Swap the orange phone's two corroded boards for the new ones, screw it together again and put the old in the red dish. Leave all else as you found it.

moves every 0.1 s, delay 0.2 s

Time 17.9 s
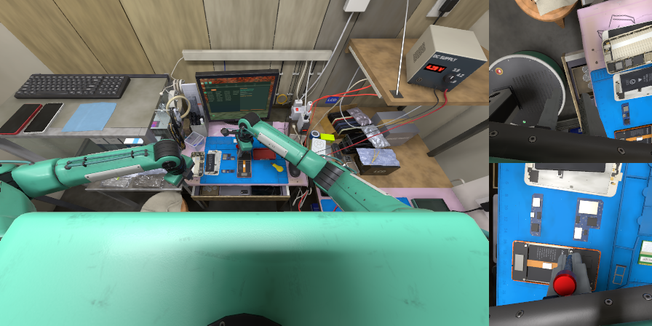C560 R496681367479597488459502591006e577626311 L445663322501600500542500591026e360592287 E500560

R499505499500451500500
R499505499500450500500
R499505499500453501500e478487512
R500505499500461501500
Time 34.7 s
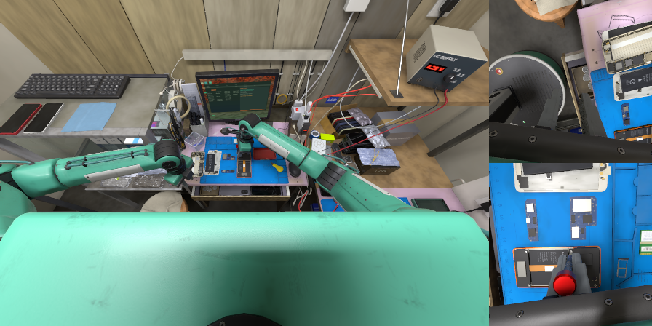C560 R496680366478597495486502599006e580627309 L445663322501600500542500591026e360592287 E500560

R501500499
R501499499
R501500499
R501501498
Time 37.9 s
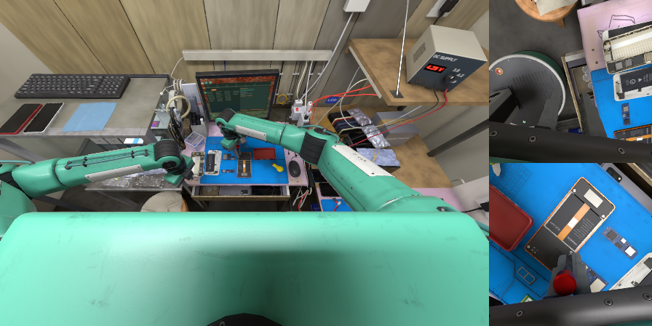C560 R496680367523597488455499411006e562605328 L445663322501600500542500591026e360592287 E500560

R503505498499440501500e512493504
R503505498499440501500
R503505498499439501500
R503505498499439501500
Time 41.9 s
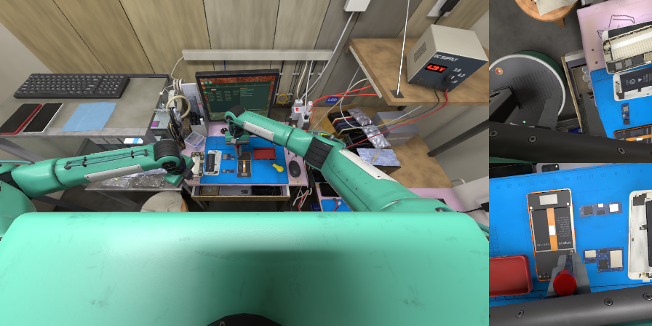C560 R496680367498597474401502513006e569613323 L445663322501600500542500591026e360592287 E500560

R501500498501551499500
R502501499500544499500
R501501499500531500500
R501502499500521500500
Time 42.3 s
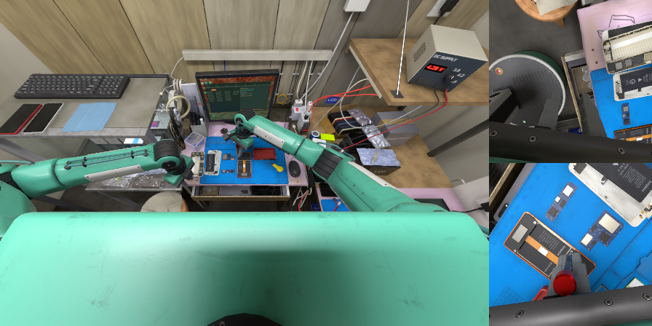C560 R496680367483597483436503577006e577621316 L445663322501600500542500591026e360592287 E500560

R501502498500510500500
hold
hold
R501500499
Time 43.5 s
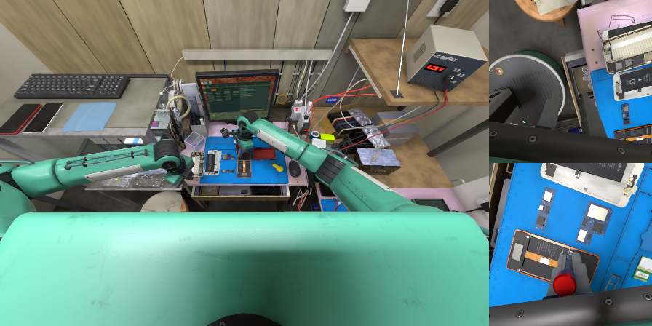C560 R496680366480597487452502588006e579623314 L445663322501600500542500591026e360592287 E500560

R502505498499460500500
R502505499499449500500
R501505499500443500500
R501505498500442500500
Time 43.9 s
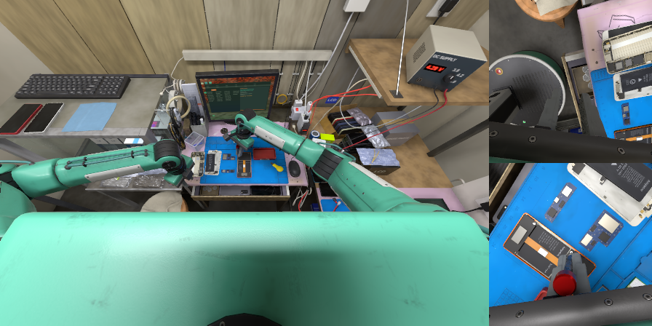C560 R496681367488597477415502552006e573617320 L445663322501600500542500591026e360592287 E500560

R502505498500442500500e475486511
R502505498500441501500e478488508
R502505498500441501500e483489507
R502505497500442501500e487490506
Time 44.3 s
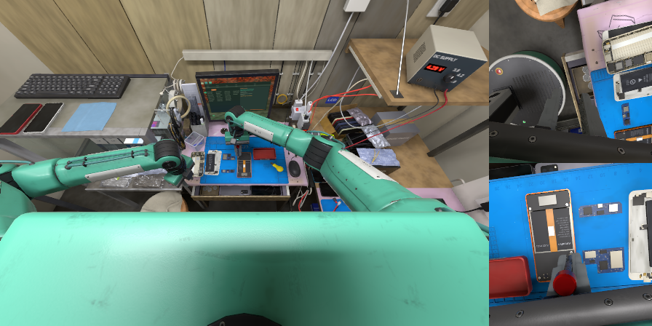C560 R496680367508596475404501471006e564610325 L445663322501600500542500591026e360592287 E500560

R502505497500441501500
R502505498499441501500
R502505498499441501500
R502505498499442501500
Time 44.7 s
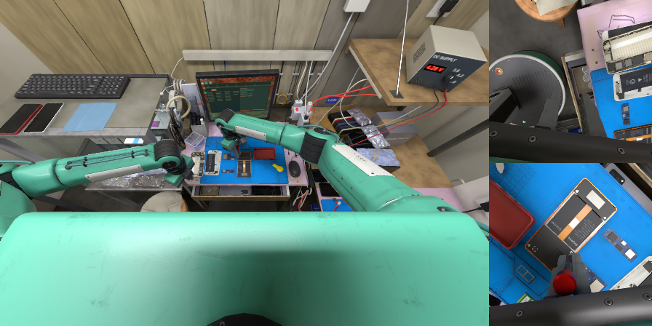C560 R496680367523597489459499409006e562605328 L445663322501600500542500591026e360592287 E500560

R503505498499442501500
R503505498499442501500
R503505498499442501500
R503505498499441501500
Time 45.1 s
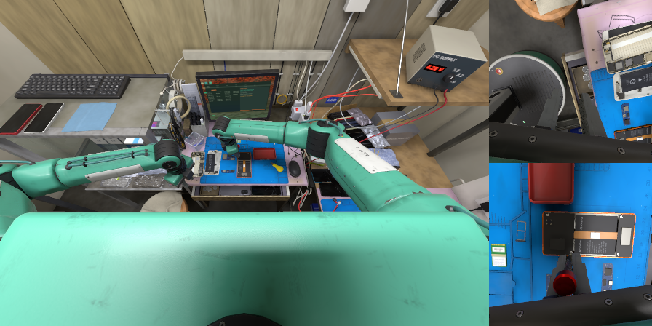C560 R496680367524597508540498408006e566600331 L445663322501600500542500591026e360592288 E500560

R503505498499441501500e523491503
R503505498499443501500
R503505498499454501500
R503505498499466500500
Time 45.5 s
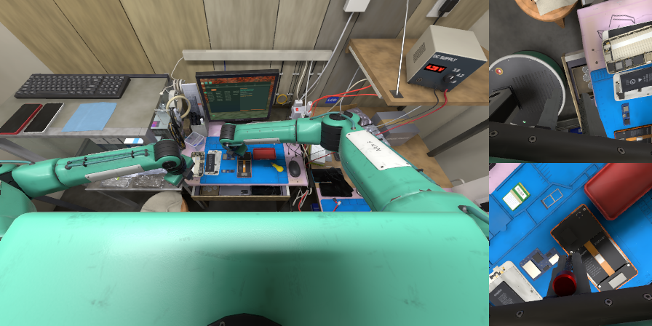C560 R496680366509597522595499469006e576594333 L445663322501600500542500591026e360592287 E500560

R502505498499481499500
hold
hold
hold
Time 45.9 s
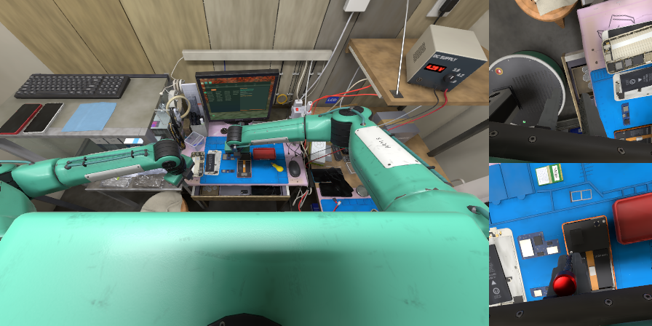C560 R496681366501597523600499500006e579591334 L445663322501600500542500591026e360592287 E500560

hold
R502502498499495500500
R501500499499490500500
R502500500500487500500
R503500500500486500500
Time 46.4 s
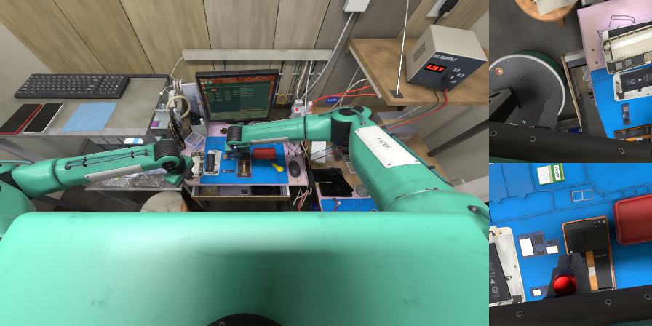C560 R496680366500597523600499505006e580590334 L445663322501600500542500591026e360592287 E500560

R504500500500486500500
R505499501500487500500
R505499502500492500500
R504498502500497500500
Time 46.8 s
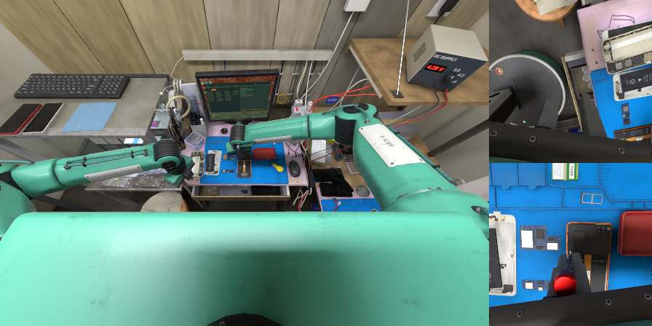C560 R497680366496597522597499524006e583589334 L445663322501600500542500591026e360592287 E500560

R502496501
R502494500501502501500
R503495499503511502500
R503497499504523503500
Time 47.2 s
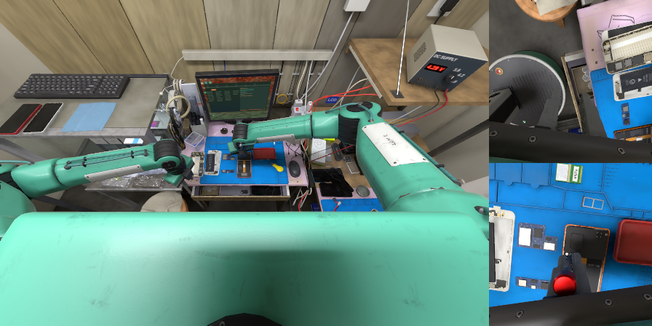C560 R498680367495598522596499529006e584588334 L445663322501600500542500591026e360592287 E500560

R503498500502538503500
R503497502500549502500
R504497502499553501500
R504496503499555501500
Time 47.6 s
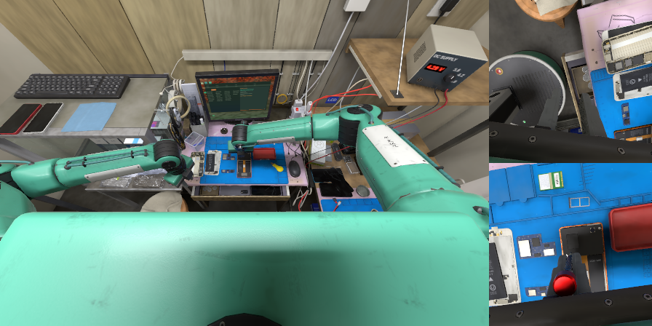C560 R499678368501597526599502487006e582592333 L445663322501600500542500591026e359592287 E500560

R506496503499555501500
R507495504499555501500
R508496504499554501500 L501499499
R508496505499555501500
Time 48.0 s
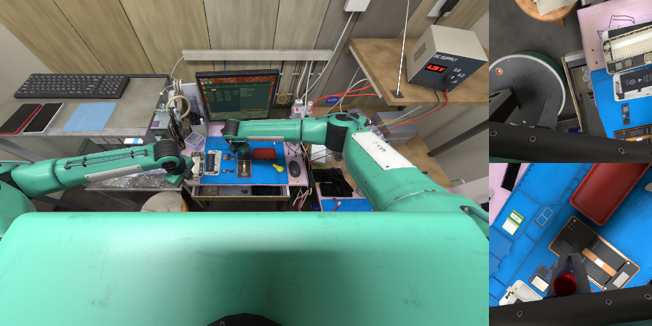C560 R501677369518597516559502420006e575598331 L445663322501600500542500591026e360592287 E500560

R508498505499555501500
R509498506499554501500e492513494
R510500505499554501500
R510501505500555501500
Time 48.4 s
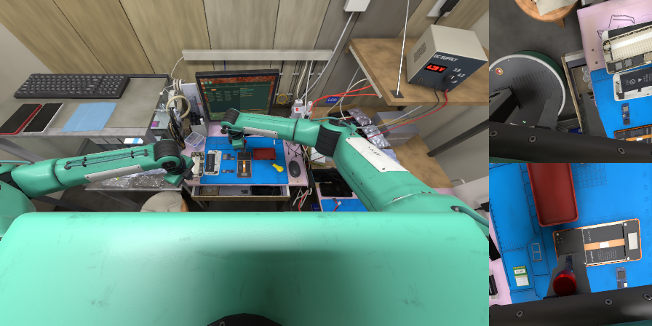C560 R504676372523597497483501402006e571602329 L445663322501600500542500591026e360592287 E500560

R509501505500554501500
R509502505499555501500
R509503503499555501500
R509503503499555501500
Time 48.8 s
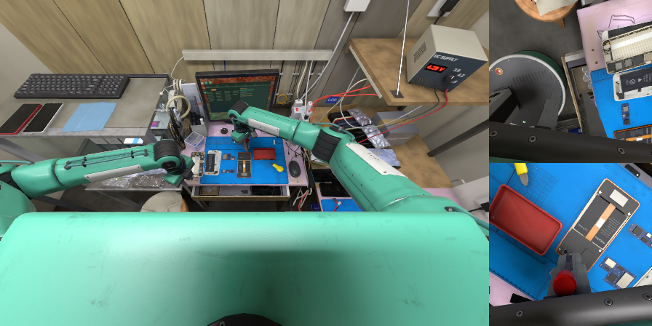C560 R507677374512598482417500444006e573607326 L445663322501600500542500591026e360592287 E500560

R507503503499555502500e515517487
R506502503499555502500e516519485
R506502501499554501500e518519483
R505501500499555501500
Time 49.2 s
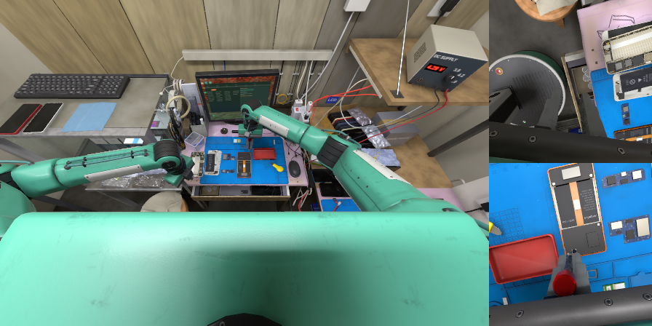C560 R510678376493597478403498522006e580614321 L445663322501600500542500591026e360592287 E500560

R504501499499555501500
R503501499499553501500
R502500499499544501500
R501499499499532501500
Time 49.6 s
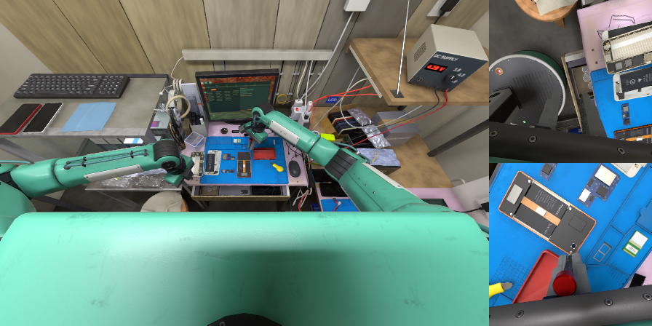C560 R512679376478597489448497585006e588622312 L445663322501600500542500591026e359592287 E500560

R500499499500518501500
hold
hold
hold
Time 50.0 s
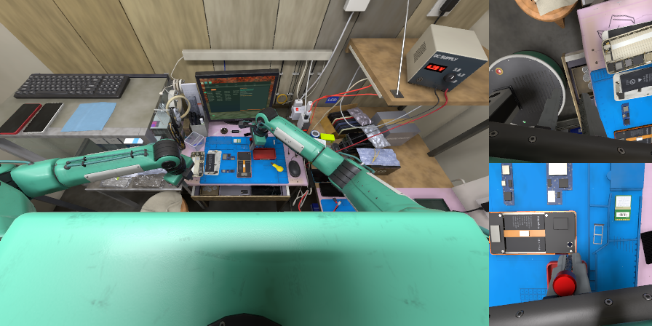C560 R512679376474597499486497599006e590625309 L445663322501600500542500591026e359592287 E500560

R501501498
R501503498
R501504498
R501502499
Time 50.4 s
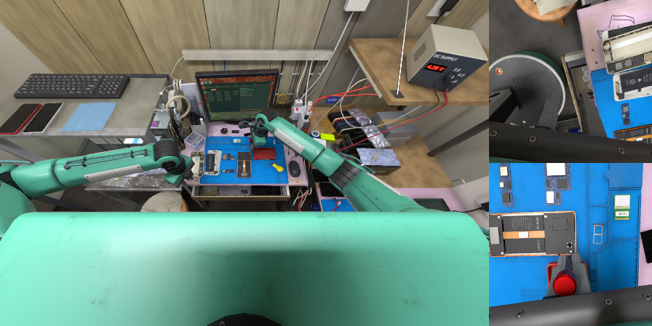C560 R512680376474597499485497599006e590625308 L445663322501600500542500591026e359592287 E500560

R501501499
hold
hold
R500499499
R500498499
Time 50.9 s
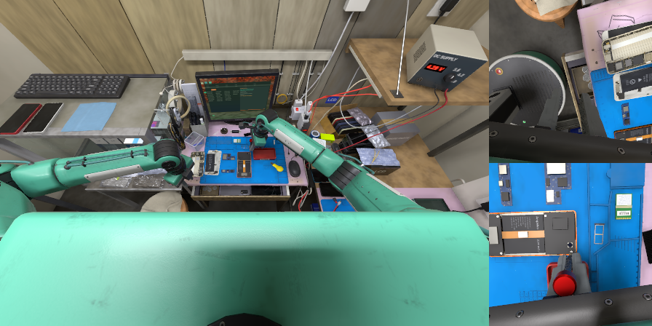C560 R512681376474597499485497599006e590625309 L445663322501600500542500591026e359592287 E500560

R500499499
R501500499
R501501499
hold
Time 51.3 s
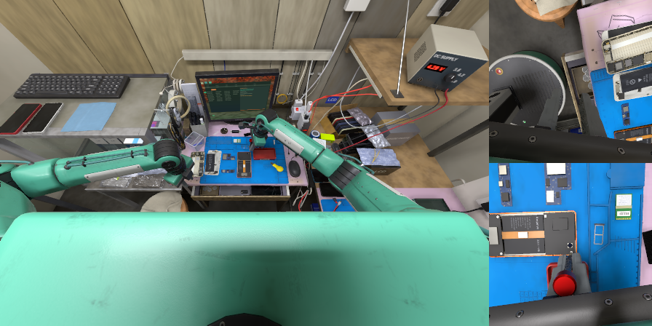C560 R512681376474597499485497599006e590625308 L445663322501600500542500591026e359592287 E500560

hold
R501502499500488499500
R501503498500474499500
R501503499501459499500
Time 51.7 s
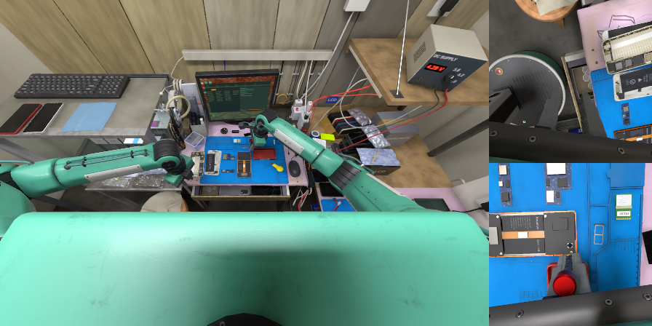C560 R512681376474597497479497598006e590625310 L445663322501600500542500591026e359592287 E500560

R501504499501447498500
R501504499501440498500
R501504499502440498500e475482519
R501504498502440498500e475484516
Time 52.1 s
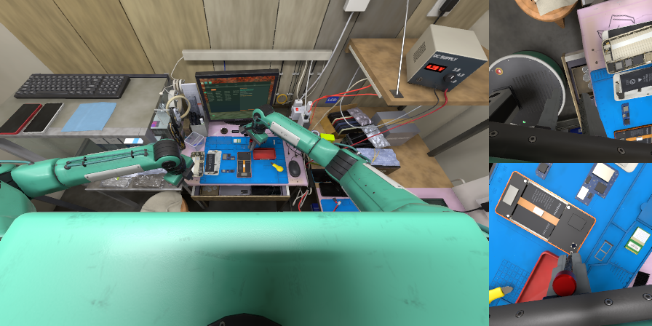C560 R512681377483597482420497561006e584617318 L445663322500600500542500591026e359592287 E500560

R500504498502439498500e476484515
R500504498501439498500e480485512
R501504497501440499500
R501504497501440499500
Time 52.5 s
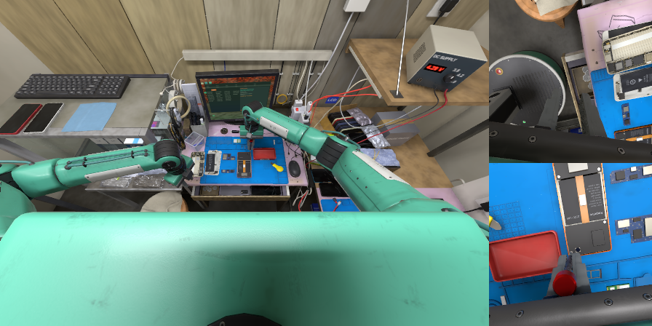C560 R511681377504598479403499477006e575610325 L445663322501600500542500591026e360592287 E500560

R501504497501440499500
R501505497501439498500
R502505497501439499500
R502505497501439499500
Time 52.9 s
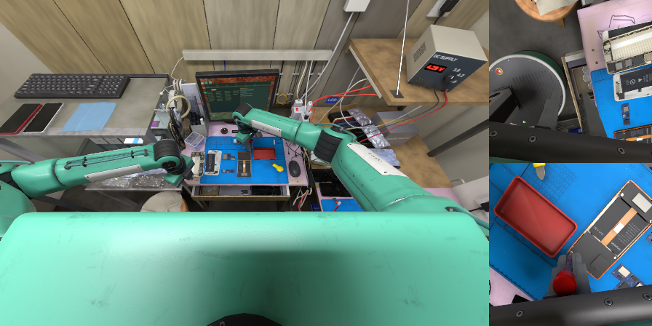C560 R511681377521597492455502411006e573604328 L445663322501600500542500591026e360592287 E500560

R502505497501439499500
R502505497500439498500
R502505497500439498500e520491501
R503505497500440498500
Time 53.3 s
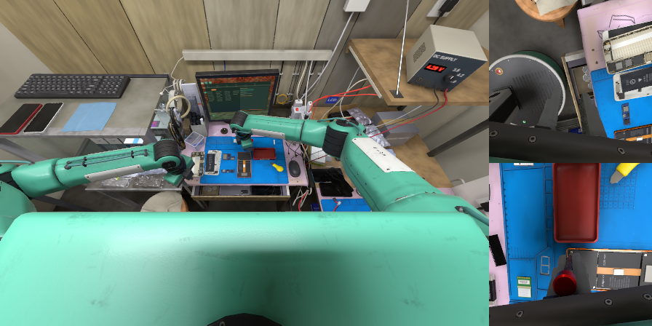C560 R511681376521597513541503409006e580599331 L445663322501600500542500591026e360592287 E500560

R503505497501440499500
R503505498500440499500
R503505498500440498500
R503505498501439498500
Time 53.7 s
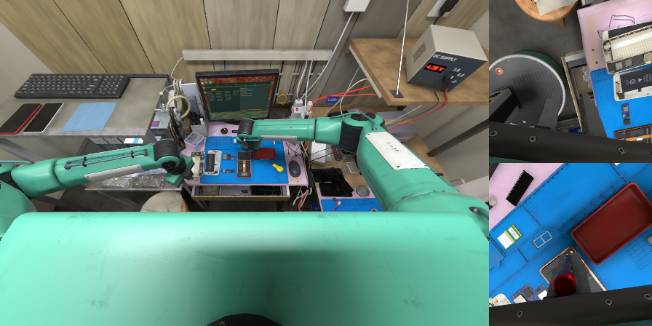C560 R511681376505596526596503472006e590593331 L445663322501600500542500591026e360592287 E500560

R503505498501442498500
R503505498501452498500
R503505499500464498500
R503505499500481499500
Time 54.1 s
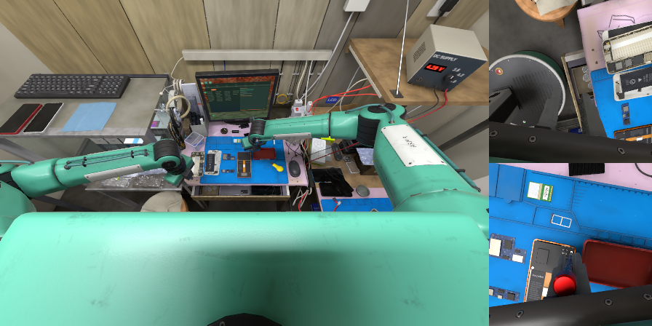C560 R512681376485596524586500551006e597585331 L445663322501600500542500591026e359592287 E500560

R502505498500493499500
R502505498
hold
hold
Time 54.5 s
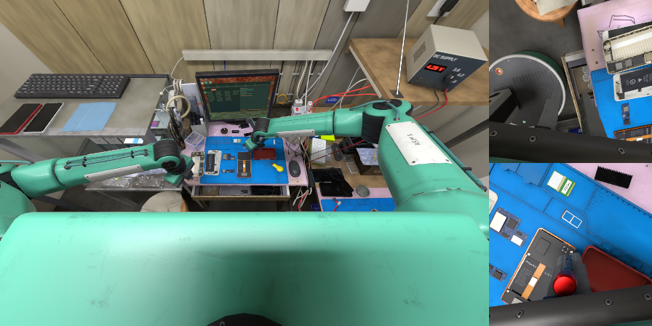C560 R512681376482596522576500565006e598584332 L445663322501600500542500591026e360592287 E500560

R501501499
R500499499499502499500
R500498499499512500500
R500498499499525501500
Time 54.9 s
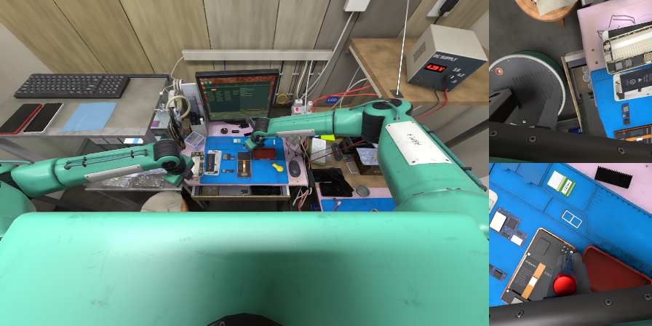C560 R512681376483596521577500564006e597584331 L445663322501600500542500591026e359592287 E500560

R500498499499540501500
R500498499499551501500
R499499499499556501500
R499499500499557501500
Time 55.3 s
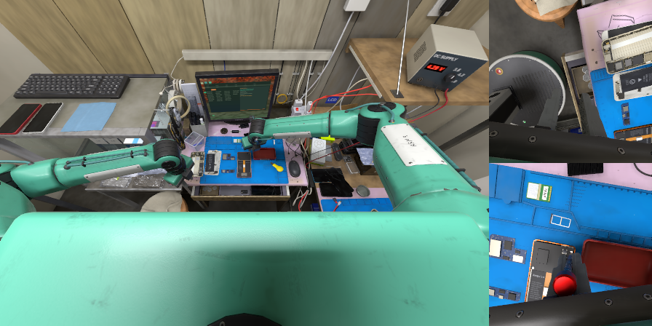C560 R512680376495596526599501516006e594588331 L445663322501600500542500591026e359592287 E500560

R499499500499558501500
R500499500499557501500
R500500499499558502500
R501499500499558502500
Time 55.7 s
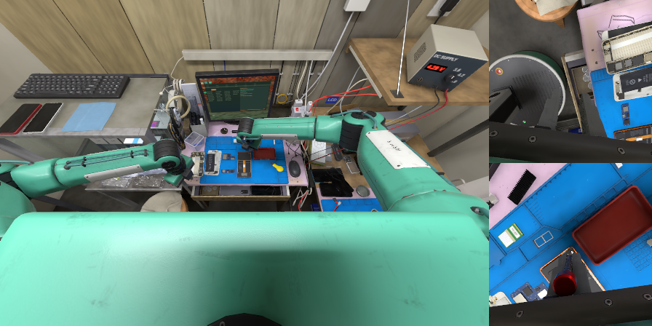C560 R511680376514597521578502437006e585595331 L445663322501600500542500591026e360592287 E500560

R501499500499557501500
R501499500499557501500
R500499500500557501500
R501499500499557501500
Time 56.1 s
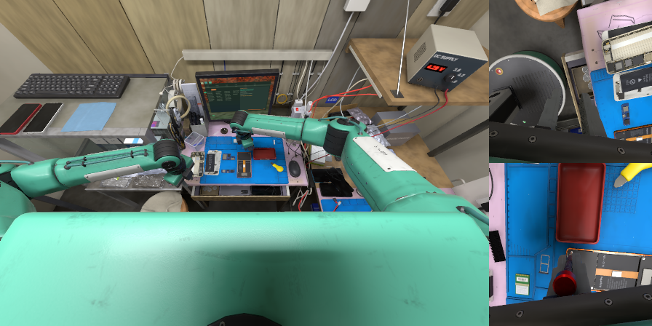C560 R511680376523597503505502400006e576600330 L445663322501600500542500591026e360592287 E500560

R502499499499556501500
R502499500500557502500
R502500499500558502500e501514493
R502499500499557501500
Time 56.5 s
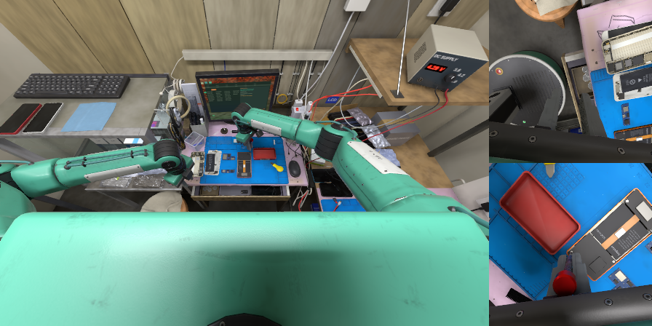C560 R511680376515598485428500430006e574605327 L445663322501600500542500591026e360592287 E500560

R502499499498557501500
R502499499499557502500
R502500498499557502500
R502499498499557501500e518520483
